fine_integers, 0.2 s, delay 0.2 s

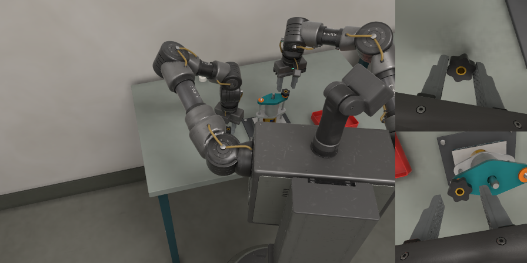R 529 51 222, 0 0 -100, -40 92 0, 48. L 451 265 39, 0 0 -100, -37 -93 0, 34. Base. Camera -578 223 1172, 66 11 -74, 12 -99 -4
52858,5053,22199,6367,-30758,19,4829,45055,26526,3858,-30828,5883,20,3370,0,0,0

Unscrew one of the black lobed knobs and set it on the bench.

52853,4939,22218,6374,-30765,-7,4829,44994,26567,3098,-30821,5864,-10,2268,0,0,1
